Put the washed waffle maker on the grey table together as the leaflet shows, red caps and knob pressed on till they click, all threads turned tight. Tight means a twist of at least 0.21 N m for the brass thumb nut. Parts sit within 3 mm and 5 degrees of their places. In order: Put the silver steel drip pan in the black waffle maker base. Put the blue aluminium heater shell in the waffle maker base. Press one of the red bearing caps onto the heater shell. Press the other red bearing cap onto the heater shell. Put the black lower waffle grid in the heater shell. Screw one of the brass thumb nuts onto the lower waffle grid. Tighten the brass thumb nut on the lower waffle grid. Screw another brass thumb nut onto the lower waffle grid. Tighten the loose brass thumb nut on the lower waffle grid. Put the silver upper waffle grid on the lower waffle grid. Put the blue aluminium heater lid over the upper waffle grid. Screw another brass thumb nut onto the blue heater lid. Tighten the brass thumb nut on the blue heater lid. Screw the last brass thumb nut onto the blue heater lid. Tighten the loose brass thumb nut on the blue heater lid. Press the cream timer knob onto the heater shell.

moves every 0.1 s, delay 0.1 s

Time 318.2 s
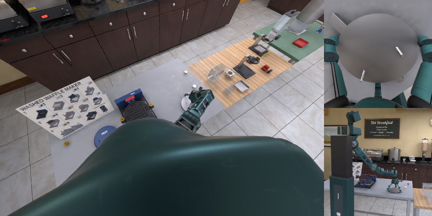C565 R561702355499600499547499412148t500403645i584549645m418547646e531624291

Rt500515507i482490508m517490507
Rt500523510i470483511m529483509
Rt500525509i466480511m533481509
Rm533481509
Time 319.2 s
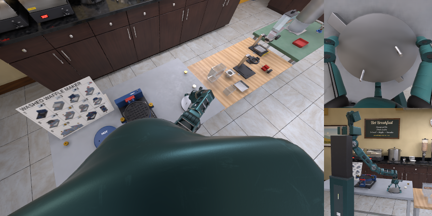C565 R560702355499600499547499412148t500403645i582547646m420546647e530625290

R500495500
R500494500
R501494500
hold
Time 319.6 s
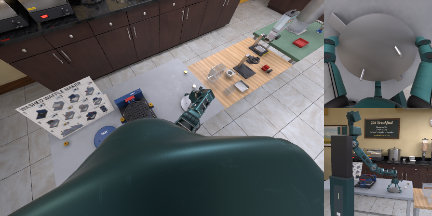C565 R560700354499600498547499412148t500403645i581547647m420546648e530625290

R500500500
Rt500528509i468482508m533481507
Rt500515506i481489506m516491505
Rt500507504i489494504m509495503
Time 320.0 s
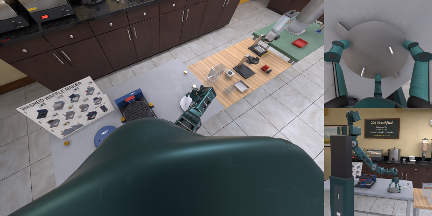C565 R562697356499600498547499412130t500423652i563536654m440535654e531624292

Rt500501502i495497503m502499502
Rt500498500i499499501m498501500
Rt500495499i502501500m495503500
Rt500492498i507504498m490506498
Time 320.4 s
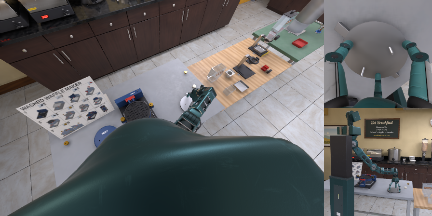C565 R562696357499600499547499412127t500426655i563536656m441534656e531624292

R496512497t500491497i508504497m489506497
R497504497t500489495i513507494m485508494
R498494497t500483490i522513489m480512489
R500480499t500477485i525514485m476514485
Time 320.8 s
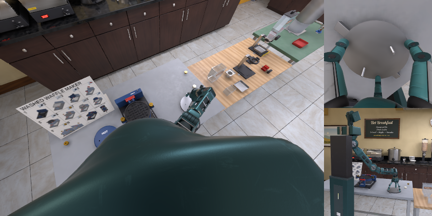C565 R561697356500600498547499412146t500416652i569540653m430540653e530625290

R500469500t500480487i519511487m481511487
R500471499t500488491i511506491
R499480499t500496496
R499490500
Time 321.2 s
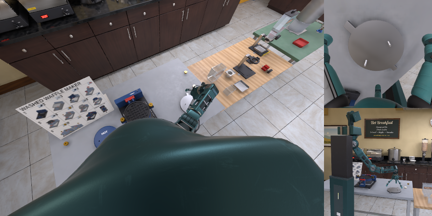C565 R560687355499600499547499412148t500392637i593554639m407554639e529627288

hold
hold
hold
R500499497501493499500
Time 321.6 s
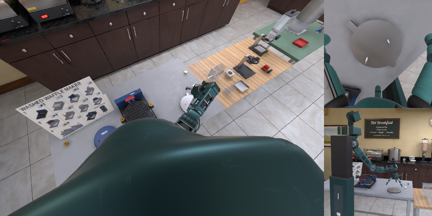C565 R560684355499600498547499412148t500391635i594554637m406554638e529627288

R501498494503485499500
R502497491505476498500
R503497489507469498500
R503498488508466499500
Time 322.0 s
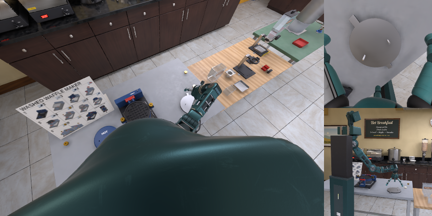C565 R561683353501600502564501423148t500391635i594554637m406554638e530627287

R503498489508469500500
R501498492506475500500
R501498494504483500500
R501499497502491500500
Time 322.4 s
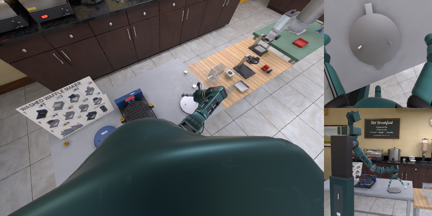C565 R562682349498599514591507459148t500391635i594554637m406554638e533626286

hold
hold
hold
hold
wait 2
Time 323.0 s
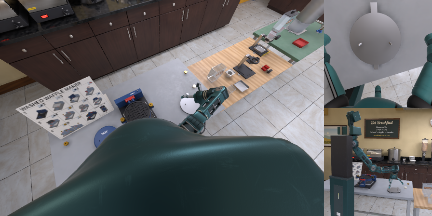C565 R562682348497599515594508466148t500391635i594554637m406554638e534625286

R497508500
R495517499499499500500
R495524498499498500500
R496525499500498500500
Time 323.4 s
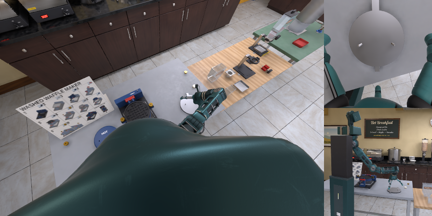C565 R561687348497599514594508467148t500391635i594554637m406554638e534626286

R497523499
R499519499
R500514500
R500510500
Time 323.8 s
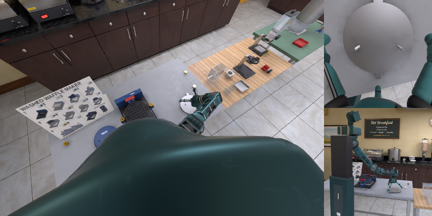C565 R560696347497599514595508468148t500391635i594554637m406554638e534625287

R500505500
hold
R500500500
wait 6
R500500501
hold
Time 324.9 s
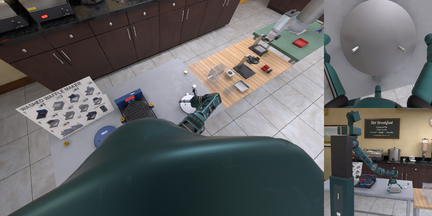C565 R560698347497599514595508468148t500391635i594554637m406554638e535624287

hold
hold
R500499500t500507506i494497503m505497503
R501499500t500513510i489494507m510494507
Rt500513510i489494508m511494507
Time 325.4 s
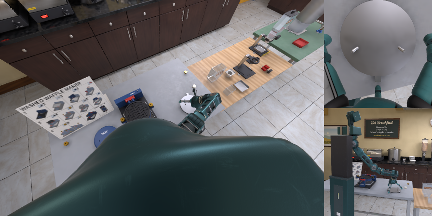C565 R560698348497599515595508468148t500395638i591553639m408553639e535624287

Rt500511508i490494508m509495507
Rt500509506i490494508m509495507
Rt500509505i489494507m510494507
Rt500508505i489494505m512493506
